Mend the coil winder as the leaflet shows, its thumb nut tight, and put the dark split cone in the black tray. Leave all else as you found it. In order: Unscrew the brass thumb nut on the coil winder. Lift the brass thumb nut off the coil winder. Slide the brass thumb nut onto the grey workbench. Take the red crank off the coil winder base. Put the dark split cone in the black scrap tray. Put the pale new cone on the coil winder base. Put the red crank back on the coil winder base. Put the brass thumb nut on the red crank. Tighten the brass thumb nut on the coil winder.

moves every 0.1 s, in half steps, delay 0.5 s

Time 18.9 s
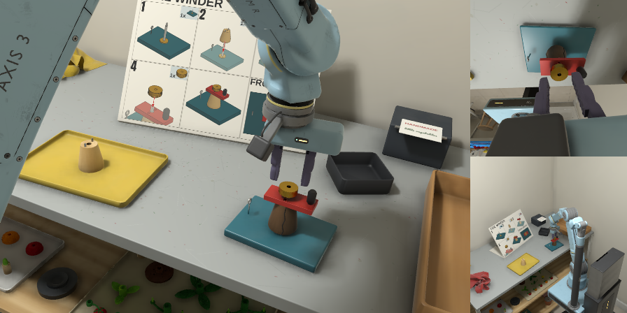C531 R523590387500600500589500454033e475493341

R516502498500618500500
R515500493500618500500
R514500492500616500500
R511500489500616500500
R509502486499616502500
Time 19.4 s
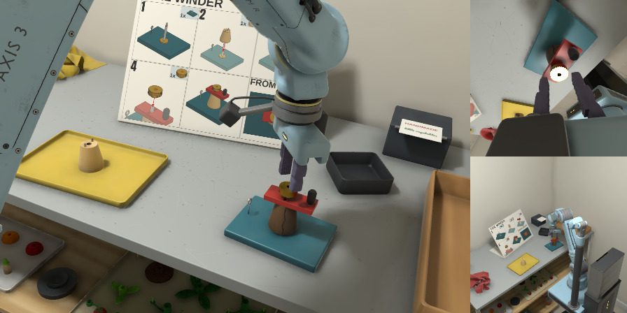C531 R527590390500600500491500400033e472495349

R506502485499616502500
R502506484500616500500
R498514484500616500500
R495518485500610500500
R494520489500586500500
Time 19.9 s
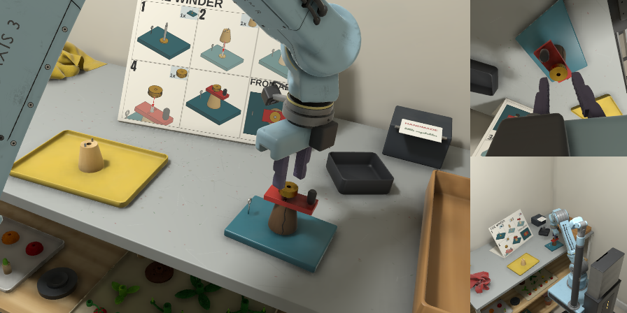C531 R530591387500600500411500454033e468498356

R491516495500558500467
R494510500500528500500
hold
R499502502500500500500
hold
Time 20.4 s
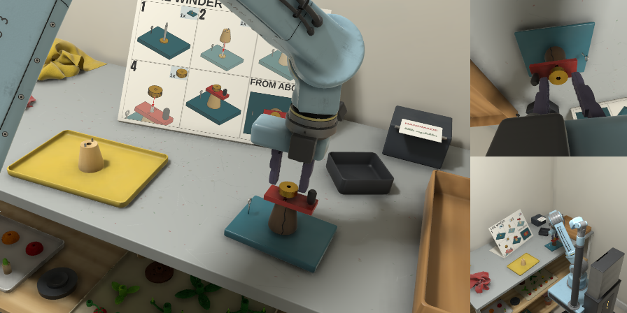C531 R530594383500600500417500555033e462502365

hold
hold
hold
R499502502500496500500
R501502503500478500500
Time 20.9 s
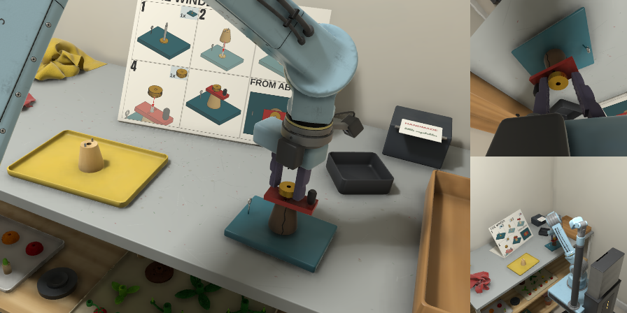C531 R529595383500600500429500570031e461503367

R502502505500454500500
R503502508500422500500
R504502512500396500500
R501500513500384500500
R499500515500384500500
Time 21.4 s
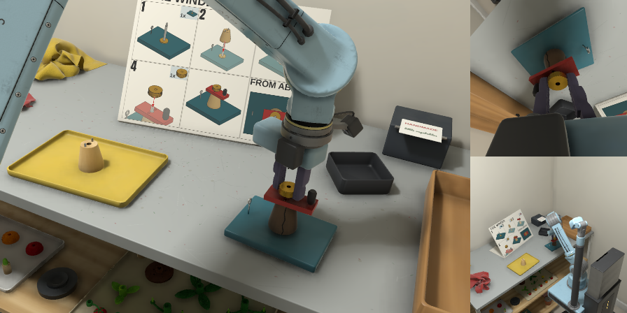C531 R529595383500600500427500568026e461502366

R495500513500384500500
R493500512500382500500
R489500511500382500500
R488500508500384500500
R487500506500384500500
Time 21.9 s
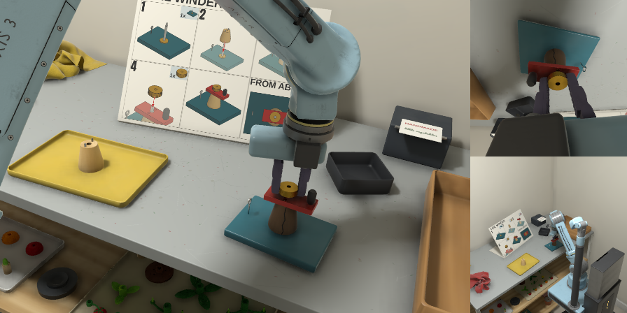C531 R530595386500600500402500479026e468499359

R486500503500386500500
R487500501500386500500
R485500499502384501500
R487500495502384501500
R488500493500384500500
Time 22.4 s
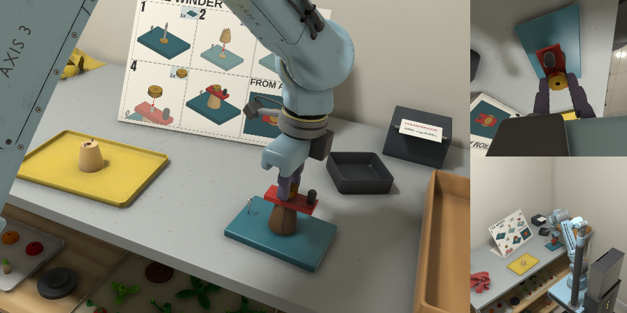C531 R527595389500600500476500403026e473497351

R490500492500386500500
R493498491502390501500
R495498490502392501500
R498498489502392501500
R502498490502388501500
